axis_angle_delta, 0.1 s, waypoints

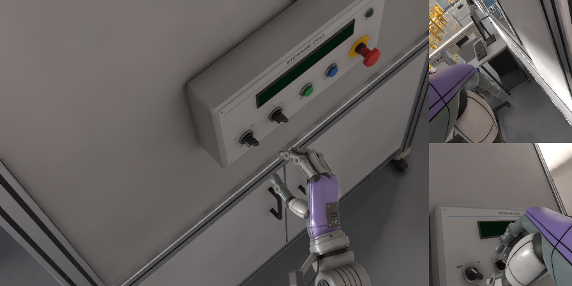R 373 -618 1162, 97 1 -24, 18 -68 71, 31, tips 15 24 124, 21 70 125, 4 70 125, -12 71 122. L 473 -50 1304, 0 0 -100, -100 0 0, 96, tips 15 12 123, 21 -106 124, 4 -106 125, -13 -107 122. Camera -27 -281 2279, 41 -22 -88, -63 -77 -10

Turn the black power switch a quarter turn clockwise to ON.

right position: 1.4 0.1 -0.5; rotation: -0.30 0.72 0.62 0.8; gripper: 2.9; thumb: 0.0 0.0 0.0; index: 0.0 -0.1 0.0; middle: 0.0 -0.1 0.0; ring: 0.0 -0.1 0.0
left position: 0.0 0.0 0.0
